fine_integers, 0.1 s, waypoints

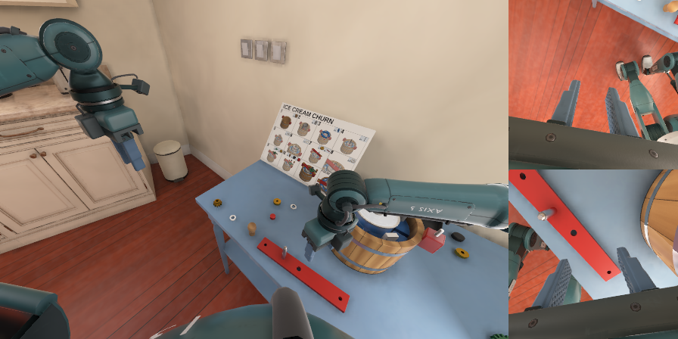R 365 -117 117, -1 -1 -100, 57 -82 0, 60. L 390 323 328, 0 0 -100, -45 -90 0, 34. Base. Head 9 39. Camera 114 13 562, 77 12 -63, 15 -99 0
36484,-11730,11676,29904,9438,-142,6015,39002,32295,32775,-30572,7186,21,3401,0,0,0,1505,6796

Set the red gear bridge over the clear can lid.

36308,-8759,5496,27706,14626,-32,6015,38684,33056,33075,-30512,7230,104,3401,-2,3,-1,1416,6796
